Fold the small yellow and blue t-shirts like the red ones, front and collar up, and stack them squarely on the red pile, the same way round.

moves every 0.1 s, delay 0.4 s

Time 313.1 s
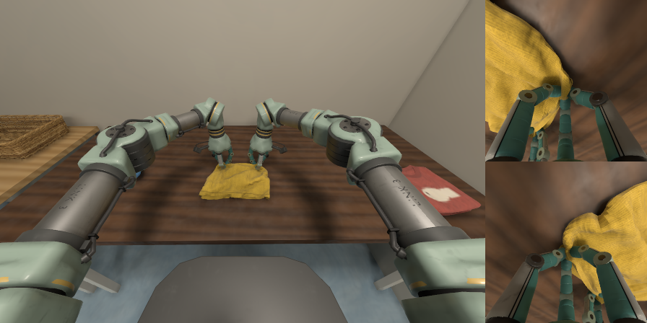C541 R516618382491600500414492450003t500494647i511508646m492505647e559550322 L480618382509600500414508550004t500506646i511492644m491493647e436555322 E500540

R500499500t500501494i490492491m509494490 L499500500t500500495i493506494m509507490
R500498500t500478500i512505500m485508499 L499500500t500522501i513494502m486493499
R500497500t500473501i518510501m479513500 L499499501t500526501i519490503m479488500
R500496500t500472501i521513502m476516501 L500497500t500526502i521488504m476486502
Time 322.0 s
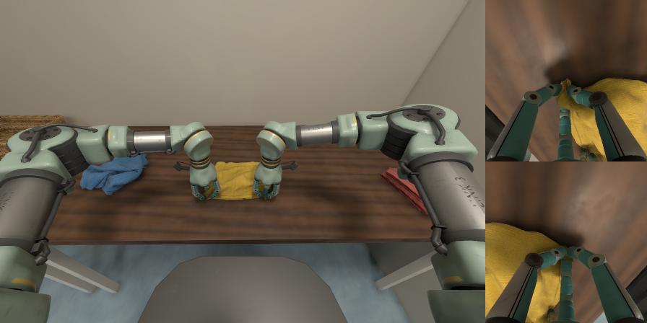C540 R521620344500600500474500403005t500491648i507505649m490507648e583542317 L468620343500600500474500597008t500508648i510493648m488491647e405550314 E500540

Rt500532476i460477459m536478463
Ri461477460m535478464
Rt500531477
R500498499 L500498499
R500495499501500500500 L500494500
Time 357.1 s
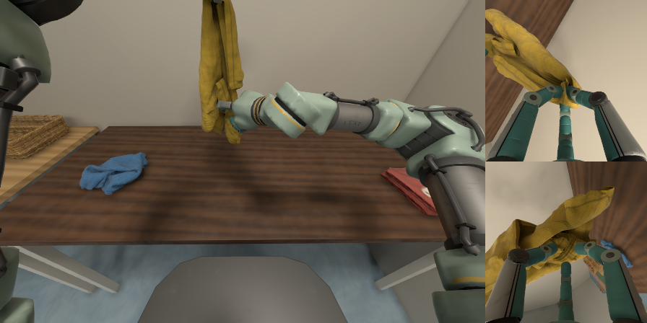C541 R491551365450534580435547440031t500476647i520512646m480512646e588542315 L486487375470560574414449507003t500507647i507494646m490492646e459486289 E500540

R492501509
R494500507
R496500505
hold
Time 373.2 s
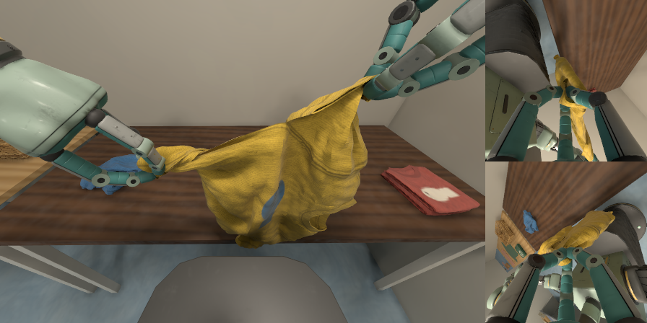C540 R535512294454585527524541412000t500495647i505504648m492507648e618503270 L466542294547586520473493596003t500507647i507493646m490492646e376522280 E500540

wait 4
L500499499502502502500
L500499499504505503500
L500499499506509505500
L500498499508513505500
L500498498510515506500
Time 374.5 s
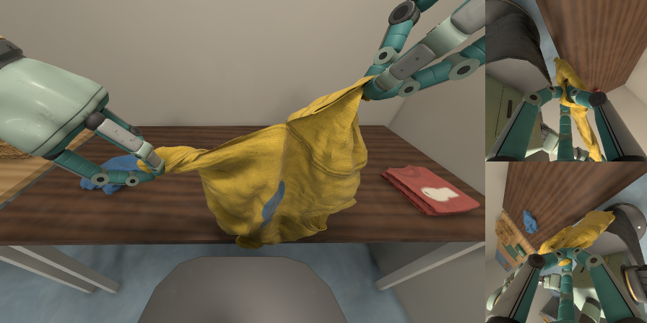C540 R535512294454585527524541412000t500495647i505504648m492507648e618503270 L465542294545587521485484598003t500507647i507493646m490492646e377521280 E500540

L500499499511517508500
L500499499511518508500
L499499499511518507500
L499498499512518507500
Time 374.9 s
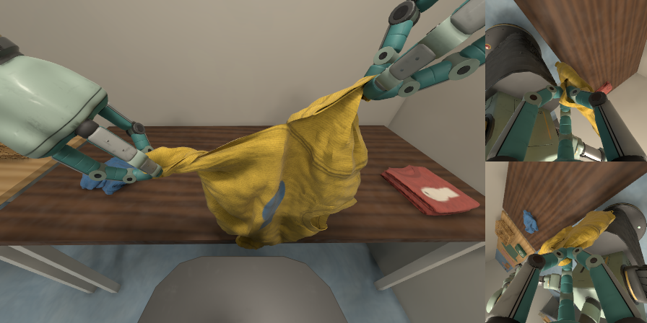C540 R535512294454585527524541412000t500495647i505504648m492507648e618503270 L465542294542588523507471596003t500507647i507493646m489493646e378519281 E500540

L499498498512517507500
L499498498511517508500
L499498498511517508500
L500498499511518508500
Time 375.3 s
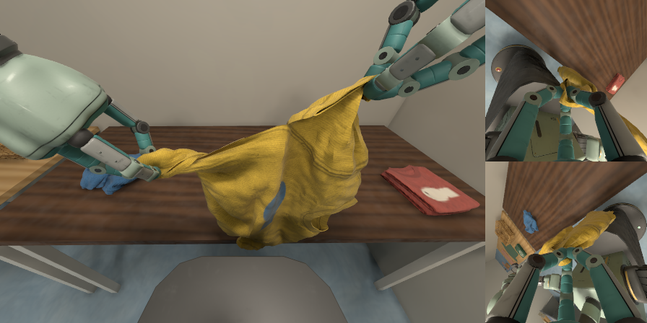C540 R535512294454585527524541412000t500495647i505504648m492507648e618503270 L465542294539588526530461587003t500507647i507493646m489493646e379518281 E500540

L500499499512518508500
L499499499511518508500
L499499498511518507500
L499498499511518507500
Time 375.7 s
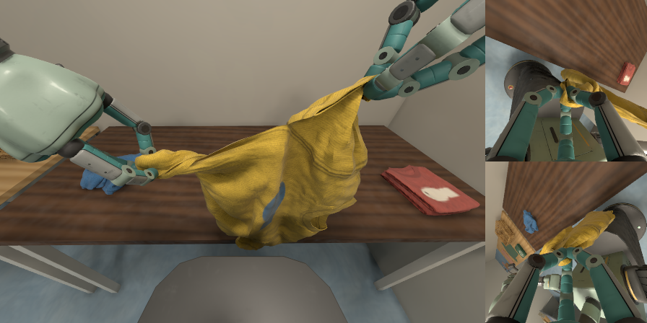C540 R535512294454585527524541412000t500495647i505504648m492507648e618503270 L465541294537588530548454575003t500507647i506493646m489493646e379517281 E500540

L499498499512518507500
L499498499512518508500
L499499498511517508500e497498495
L499499498510516507500
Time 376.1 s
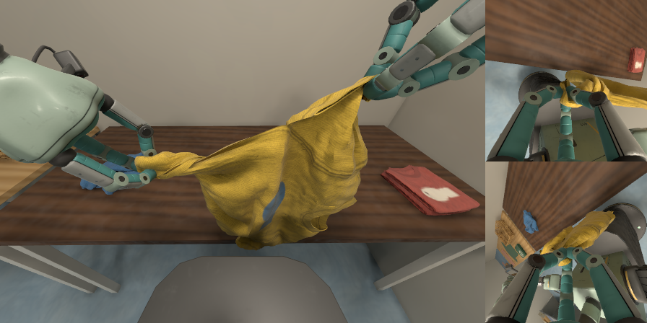C540 R535512294454585527524541412000t500495647i505504648m492507648e618503270 L464541294536587535569450553003t500507647i506493646m489493646e379516280 E500540

L499499499509514506500
L500499499507511504500
L500499499505507503500
hold
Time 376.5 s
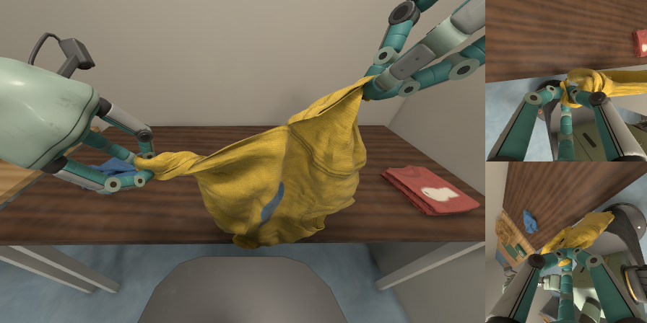C540 R535512294454585527524541412000t500495647i505504648m492507648e618503270 L464541294536585539582452531003t500507647i506493646m489494646e378515279 E500540

L500498499501502501500
hold
hold
hold
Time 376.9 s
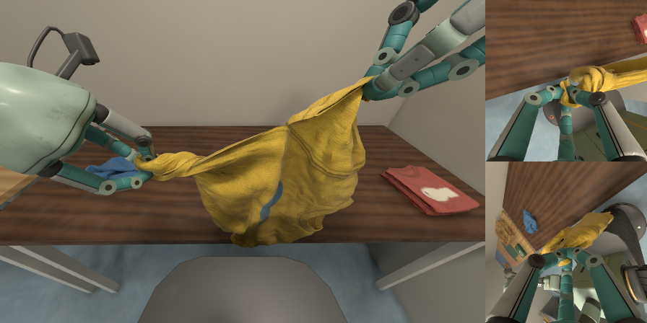C540 R535512294454585527524541412000t500495647i505504648m492507648e618503270 L464541294536584541587454516003t500507647i506493646m489494646e378516278 E500540

hold
hold
hold
hold
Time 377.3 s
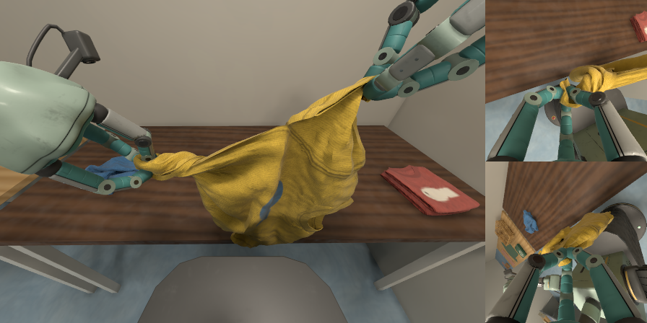C540 R535512294454585527524541412000t500495647i505504648m492507648e618503270 L464541294537584541588454515003t500507647i506493646m489494646e378516278 E500540

hold
R500492499500501501500 L500493499499498498500
R500484500501502501500 L500485499498496496500
R500474502502503501500 L501476502497493494500
R499467505503504501500 L502470505496491492500
R498462510504504501500 L503468510494489490500
R497461514504505501500 L505470515493487489500
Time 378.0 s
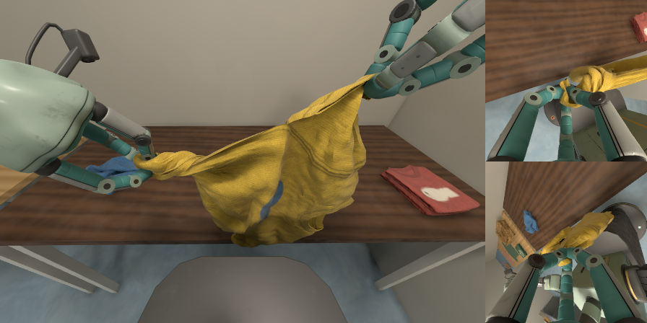C540 R535510294454585527523541412000t500495647i505504648m492507648e618502270 L464539294537583541586453518003t500507647i506493646m489494646e378515278 E500540

R496463519504505502500 L506476520493487488500
R495466522505505502500 L507483522493487488500
R494472523505505502500 L507491523493487487500
R493478523506505502500 L506497524493487487500
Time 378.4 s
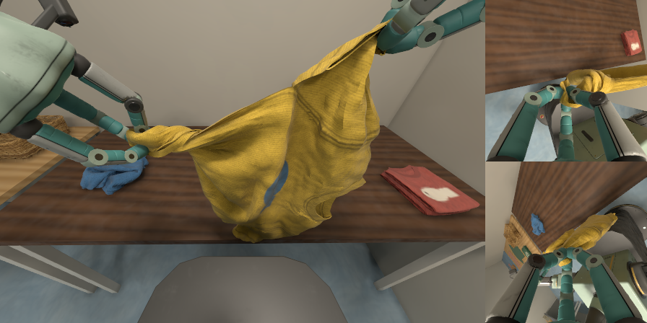C540 R535500297454583532519544412000t500495647i505504648m492507648e614498269 L465530297541582540579446529003t500507647i506493646m489494646e379513278 E500540

R492482526506505502500 L506501527493487487500
R490485531507505503500 L506504531493487487500
R489486535507504503500 L507506536493488487500
R488487538507504503500 L508507539493488487500
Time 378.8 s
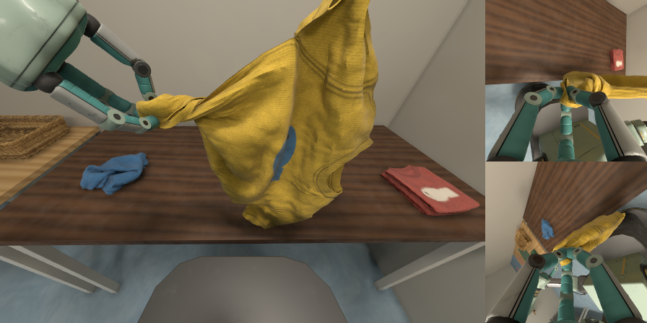C540 R533488306455580540512550414000t500495647i505504648m492507648e607491268 L468525306547579540563438547003t500507647i506493646m489493646e381514281 E500540

R487487539506504502500 L509507541493489487500
R486488540506505502500 L509508540493489487500
R485489540506505502500 L509508540493488487500
R485490539506505503500 L510509539493488487500
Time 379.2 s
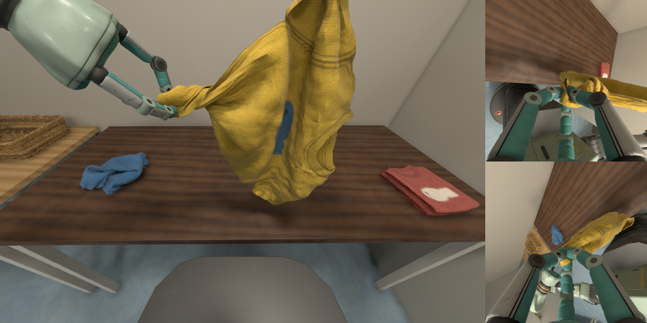C540 R529484318455575548506556418000t500495647i505504648m492507648e602489272 L470527318553575540545435561003t500507647i506493646m489493646e381520286 E500540

R486491537507504503500 L510509538493488487500
R487493536507504503500 L511510536492488487500
R487493536506504502500 L513511536491488487500e509516515
R486494536505505502500 L515512536490489487500
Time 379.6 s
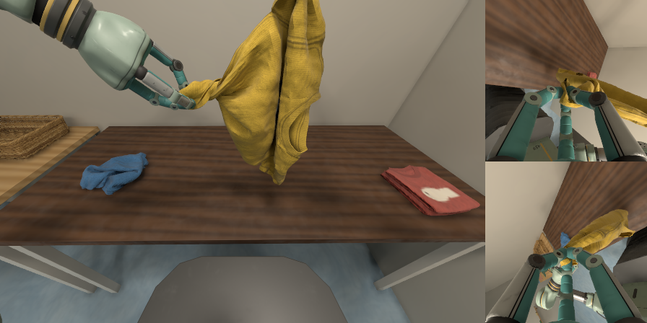C540 R524480332456571555501562421000t500495647i505504648m492506648e594487277 L474530332559570541526436572003t500507647i506493646m489493646e383526291 E500540

R486494536505505501500 L515514536490490487500
R486494535505505501500 L516515535489490487500i466523465
R486495534505504501500 L517516533489490487500
R487496532505504501500 L518516531489490488500
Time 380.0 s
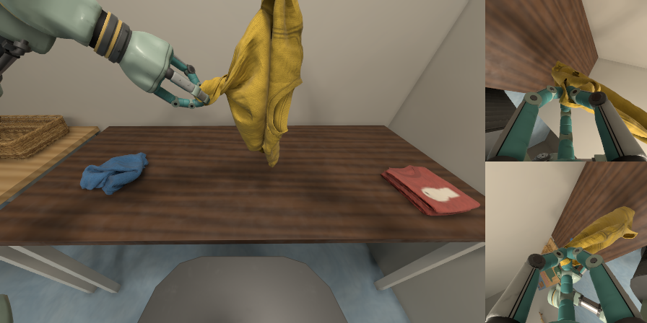C541 R519477346457566562495567426000t500495647i505504648m492506648e587487282 L478533345563565542506442581003t500507647i506493646m489493646e386532296 E500540

R489496527505504501500 L517516526490491489500
R491497522504504501500 L515514521492493490500
R493498515503503501500 L512511514494494492500
R495498510503502501500 L509507509496496494500
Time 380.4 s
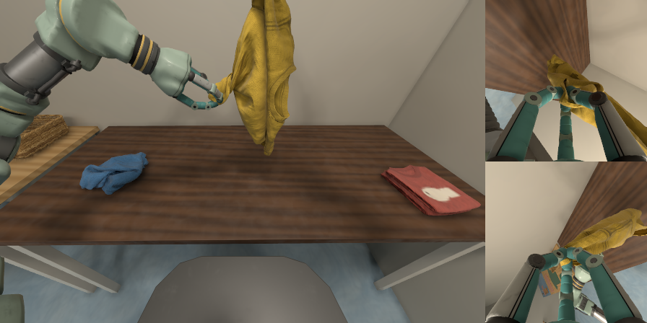C541 R514476358460562567491570429000t500495647i505504648m492506648e579487286 L484539357568560541488454588003t500507647i506493646m489493646e391538303 E500540

L505504504
L503501501499499499500
hold
hold
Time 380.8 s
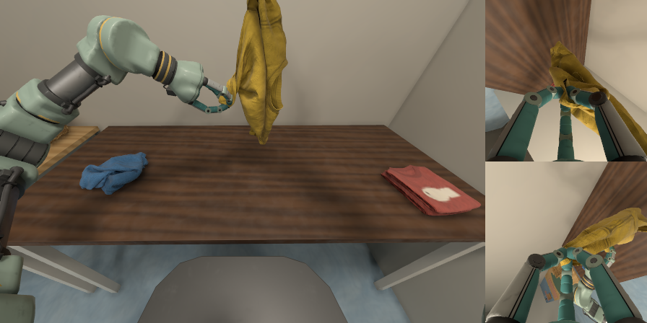C541 R511476365462559571488573433000t500495647i505504648m492507648e574488289 L488543364571557541477464590003t500507647i506493646m489493646e395543306 E500540

hold
hold
hold
hold
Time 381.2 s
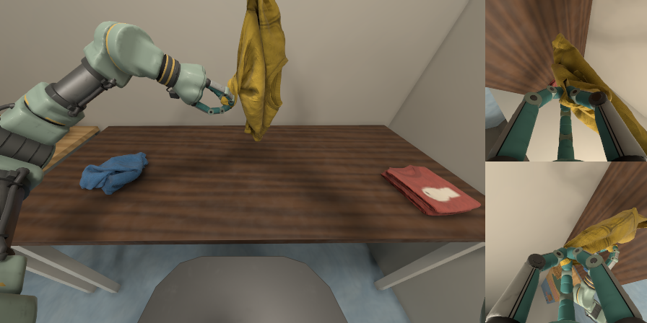C541 R511475366462558572487574433000t500495647i505504648m492507648e573488289 L489544364571557541476465590003t500507647i506493646m489493646e395544307 E500540

L501499499
hold
hold
Lt500468476
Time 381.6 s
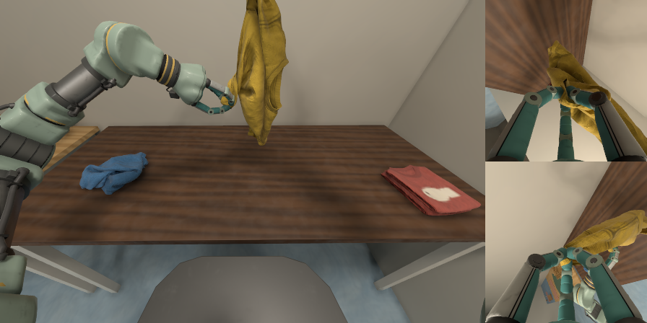C541 R511475366462558572487574433000t500495647i505504648m492507648e573488289 L489544364571557541476465590003t500507647i506493646m489493646e395544307 E500540

L501499498t500478484i476517477m527516478
Lt500503495i499504494m504503494
Lt500522499i520492500m485492500
Lt500527501i524488502m481489502
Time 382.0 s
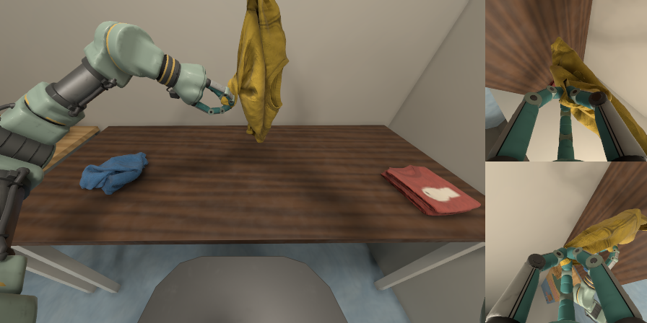C541 R511475366462558572487574433000t500495647i505504648m492506648e573488289 L489544365571557541476465590003t500507647i506493646m489493646e395544307 E500540

Lt500525501i524487503m479487503
R501499498 Lt500510500i511494501m490494501
Lt500501500i503498500m498498500
Lm501501500
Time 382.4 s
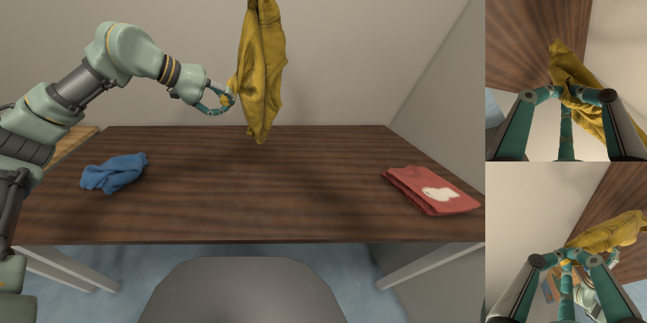C541 R511475366462558572487574433000t500495647i505504648m492506648e573488289 L489544364571557541476465590032t500526646i520489645m479488645e395544307 E500540

Lt500498500
Lt500499500i499501500m501501500
hold
hold
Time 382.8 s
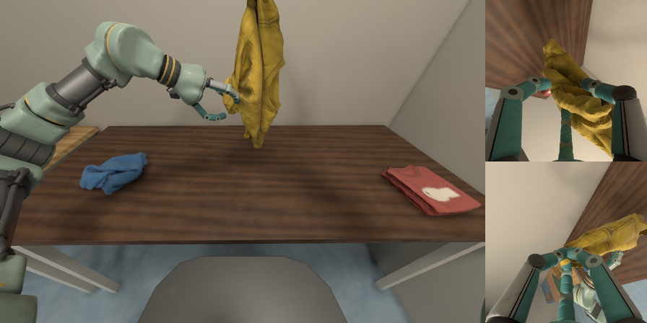C541 R511475366462558572487574433000t500495647i505504648m492506648e574488289 L489544364571557541476465590054t500535646i530482646m470482646e395544307 E500540

hold
L500498499
L499497499
L497496498
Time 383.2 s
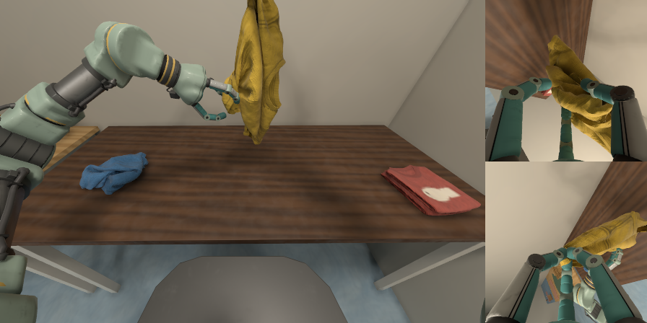C541 R511475366462558572487574433000t500495647i505504648m492506648e574488289 L489544364571557541476465590052t500534646i530483646m470483646e395544307 E500540

L494494496
L491493495
L486491493
L481491492
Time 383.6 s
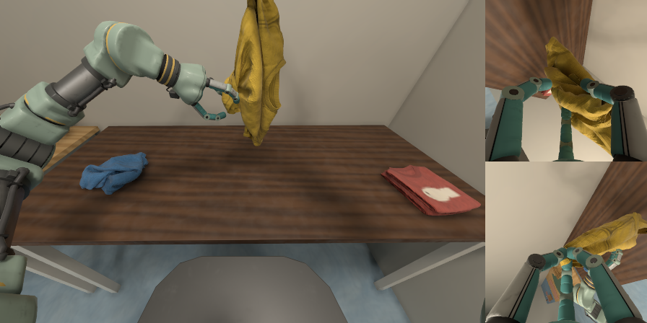C541 R511475366462558572487574433000t500495647i505504648m492506648e574488289 L489544364571557541476465590052t500534646i529483646m470483646e395544307 E500540

L476491489
L472492486
L469494484
L467496483
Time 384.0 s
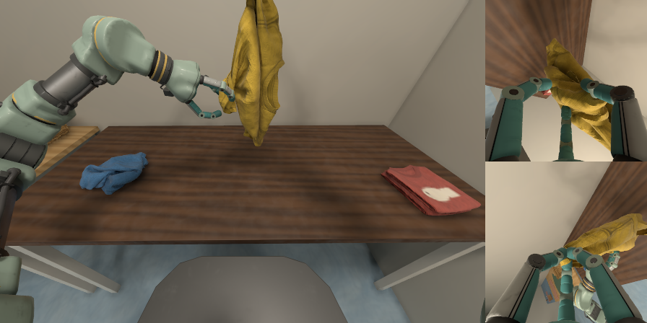C541 R511475366462558572487574433000t500495647i505504648m492506648e574488289 L484541363571557541476465590052t500534646i529483646m470483646e392543304 E500540

L467500483
L469502484
L474504486
L479504488
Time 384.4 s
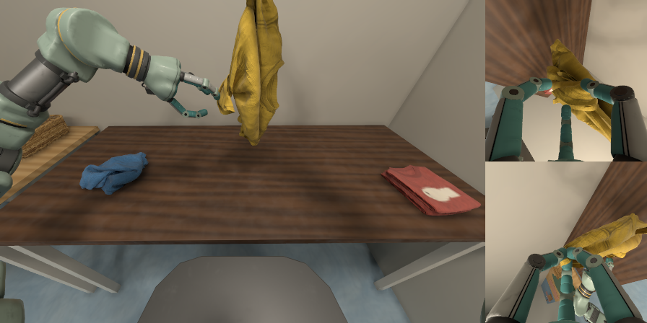C541 R511475366462558572487574433000t500495647i505504648m492506648e574488289 L473540358571557541476464590052t500534646i529483646m470483646e384543298 E500540

L486504491
L491503494500500500500
L496501496
hold
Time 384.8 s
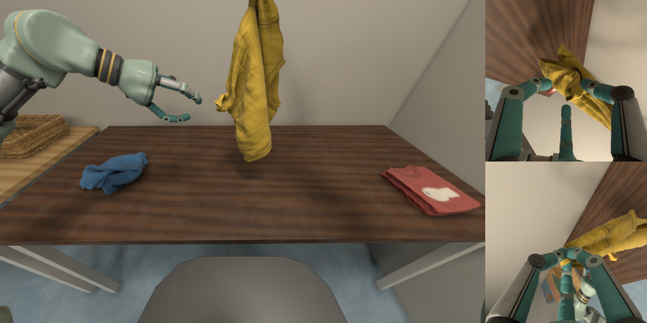C541 R511475366462558572487574433000t500495647i505504648m492506648e574488289 L464541353571556541476464590052t500534646i529483646m470483646e377546291 E500540

hold
hold
hold
hold
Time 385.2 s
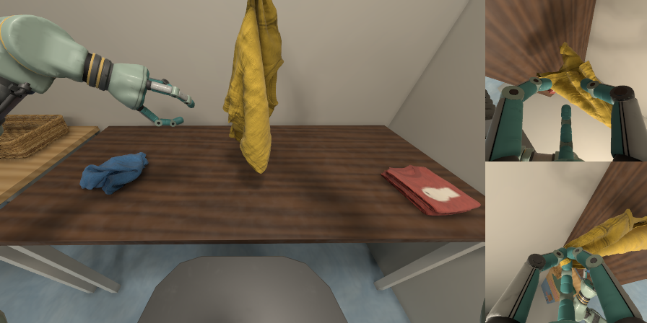C541 R511475366462558572487574433000t500495647i505504648m492506648e574488289 L461542352571556542476464590052t500534646i529483646m470483646e375547289 E500540

hold
hold
hold
hold
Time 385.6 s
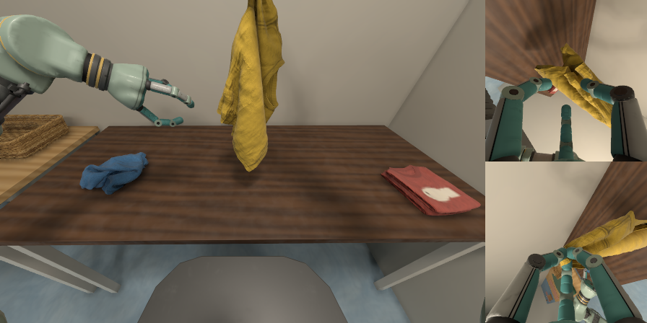C541 R511475366462558572487574433000t500495647i505504648m492506648e574488289 L461542352571556541476465590052t500534646i529483646m470483646e375547289 E500540

hold
hold
hold
hold
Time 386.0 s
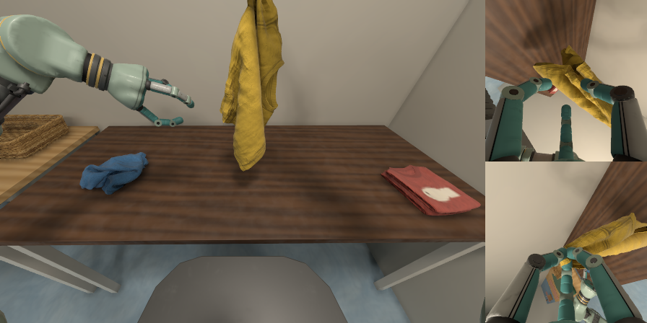C541 R511475366462558572487574433000t500495647i505504648m492506648e574488289 L461542352571556541476465590052t500534646i529483646m470483646e375547289 E500540

hold
hold
hold
hold
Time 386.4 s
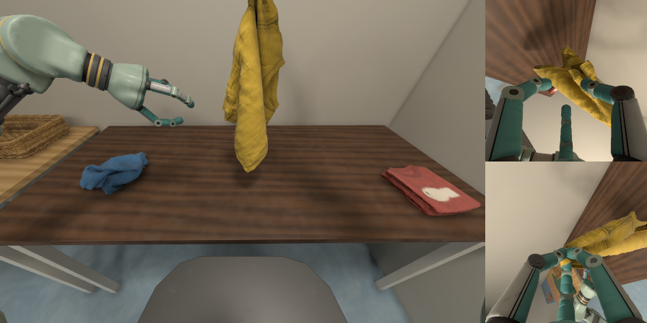C541 R511475366462558572487574433000t500495647i505504648m492506648e574488289 L461542352571556541476465590052t500534646i529483646m470483646e375547289 E500540

hold
hold
hold
hold
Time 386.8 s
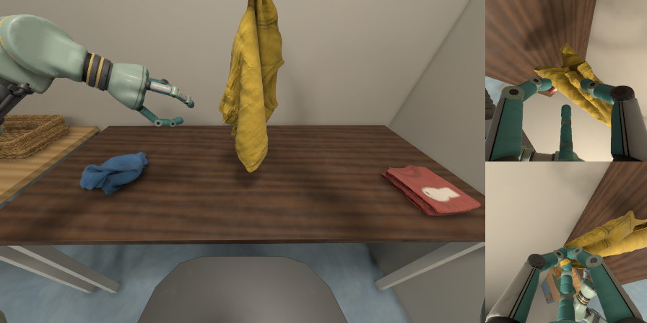C541 R511475366462558572487574433000t500495647i505504648m492506648e574488289 L461542352571556541476465590052t500534646i529483646m470483646e375547289 E500540

hold
hold
hold
hold
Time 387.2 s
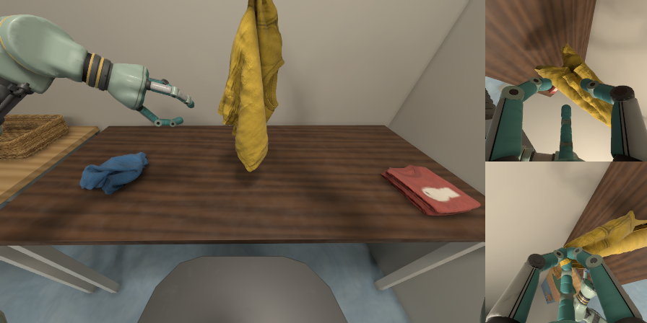C541 R511475366462558572487574433000t500495647i505504648m492506648e574488289 L461542352571556541476465590052t500534646i529483646m470483646e375547289 E500540

hold
hold
hold
hold
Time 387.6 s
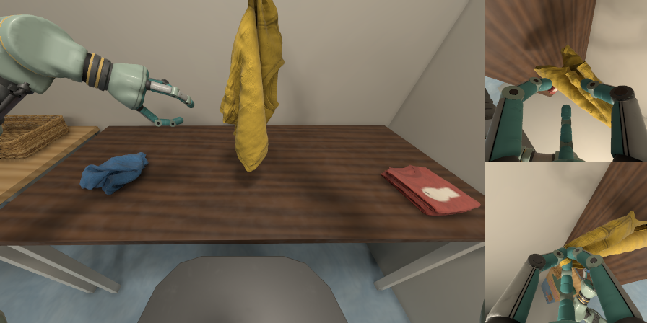C541 R511475366462558572487574433000t500495647i505504648m492506648e574488289 L461542352571556541476465590052t500534646i529483646m470483646e375547289 E500540

hold
hold
hold
hold
hold
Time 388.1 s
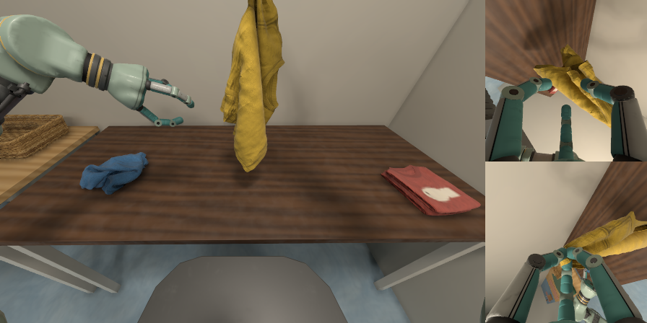C541 R511475366462558572487574433000t500495647i505504648m492506648e574488289 L461542352571556541476465590052t500534646i529483646m470483646e375547289 E500540

hold
hold
hold
R502499498501498499500 L501499499502502501500t500495500i496502500m504502500
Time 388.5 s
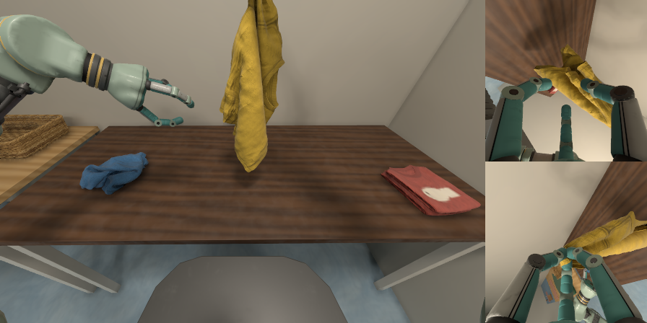C541 R511475366462558572487574433000t500495647i505504648m492506648e574488289 L461542352571556541476465590052t500534646i529483646m470483646e375547289 E500540

R502499498502496497500 L501500499505504501500
R502499497503494495500 L500501499509506502500t500495500i496502500m504502500
R502499497504492494500 L499502499512508502500t500497499i496502499m504502499
R501499497505490493500 L499502498514509503500t500490496i487507495m513507495
R502499497506489493500 L499502498515511503500t500497499i497502499m504502499
R502499497506488492500 L500502498516511504500t500493498i492505497m509505497
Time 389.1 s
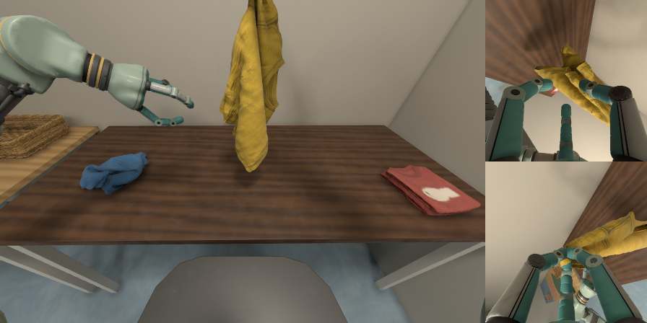C541 R511475366461558571491575434000t500495647i505504648m492506648e574488289 L461542352572556541478462590044t500530646i526485646m474485646e375548288 E500540

R502499497506488492500 L499502499516511504500t500505503i506497503m494497503
R501499497506488492500 L499502499517511504500
R502499496506488492500 L499502499517511503500
R502499496506488492500 L499503499516512503500
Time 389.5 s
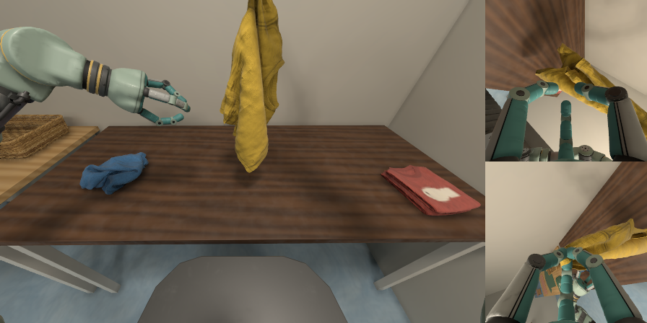C541 R511476365458558570505578438000t500495647i505504648m492506648e576489290 L460543352575551542490447584028t500523644i519489644m481489644e373551287 E500540

R502499496506488492500 L500503499516512504500t500501500
R502499497506488492500 L499502499516511504500
R502500497506488493500 L499502499516511504500
R501500497506488493500 L499502499516511503500
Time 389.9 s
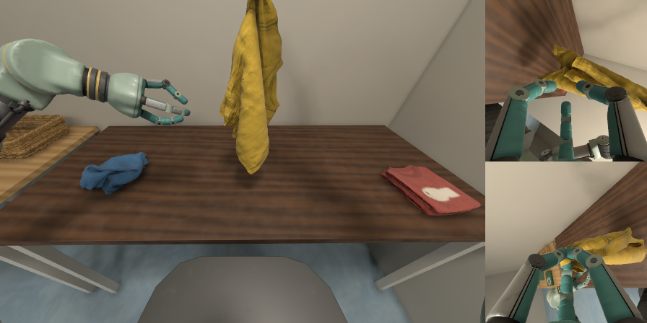C541 R511476364454557568521581446000t500495647i505504648m492506648e577490290 L460545352578546542503431572038t500527647i524487646m477487646e372554285 E500540

R501499497506488492500 L499502499516511503500
R501499497506488492500 L499502499517511504500
R501499496506488492500 L499503499516511504500
R502499496506489492500 L499502499516512504500
